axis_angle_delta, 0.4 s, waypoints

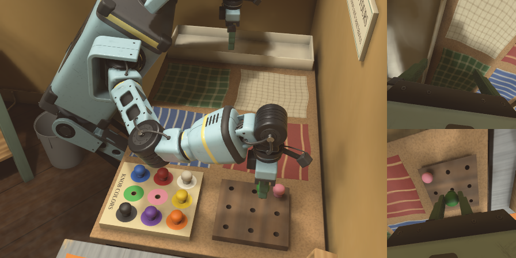R 492 -629 922, 2 0 -100, -14 -99 0, 31. L 431 29 961, 0 0 -100, 0 -100 0, 110. Base. Camera 346 -1299 1730, -3 74 -67, 100 3 -1

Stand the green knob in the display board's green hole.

right position: -15.1 2.5 -0.3; rotation: 0.68 0.73 0.00 0.7; gripper: 2.6
left position: 0.0 0.0 0.0
base: 0.0 0.0 0.0
